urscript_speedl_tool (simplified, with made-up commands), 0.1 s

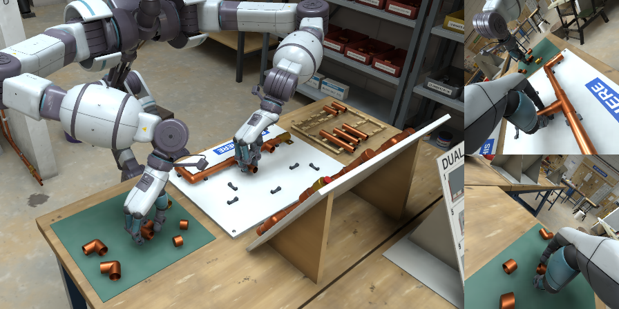R -176 782 776, 0 100 0, -63 1 -78, 20, tips 21 29 153, 22 86 155, 9 54 93. L 85 767 1055, 9 99 -11, 71 1 70, 5, tips 21 -42 153, 24 -78 155, 9 -56 79. Base. Camera 1607, 2 57 82, 100 -4 0

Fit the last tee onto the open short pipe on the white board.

right: speedl(in_tool([0.000, 0.000, 0.000, 0.00, 0.00, 0.00]), a=5)
right: rq_move(210)
right: set_thumb([0.000, 0.000, 0.000])
right: set_index([0.000, 0.000, 0.000])
right: set_middle([0.000, 0.000, 0.000])
left: speedl(in_tool([0.018, 0.001, -0.003, -0.01, 0.13, 0.00]), a=5)
left: rq_move(255)
left: set_thumb([0.000, 0.000, 0.000])
left: set_index([0.000, 0.000, 0.000])
left: set_middle([0.000, 0.000, 0.000])
set_base([0.000, 0.000, 0.00])
